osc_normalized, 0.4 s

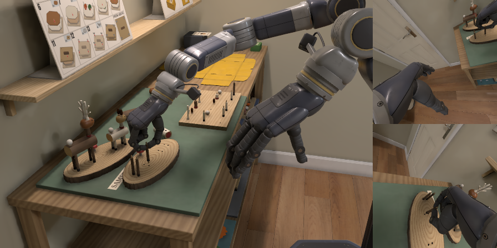R 632 88 78, 6 4 -100, 81 58 8, 0, tips 18 37 105, 19 55 108, 6 46 63, -10 42 56, -22 42 51. L 374 380 233, 0 0 -100, -99 -17 0, 96, tips 15 12 123, 21 -106 124, 4 -106 125, -13 -107 122, -28 -104 102. Base. Camera 475 897 565, 5 -89 -45, -100 -4 -3

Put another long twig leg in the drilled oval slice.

[0.001, -0.001, -0.012, 0.000, 0.000, 0.000, 1.00, 0.000, 0.000, 0.000, 0.000, 0.000, 0.000, 0.000, 0.000, 0.000, 0.000, 0.000, 0.000, 0.000, 0.000, 0.000, 0.000, 0.000, 0.000, 0.000, 0.000, 0.000, -1.00, 0.000, 0.000, 0.000, 0.000, 0.000, 0.000, 0.000, 0.000, 0.000, 0.000, 0.000, 0.000, 0.000, 0.000, 0.000, 0.000, 0.000, 0.000]
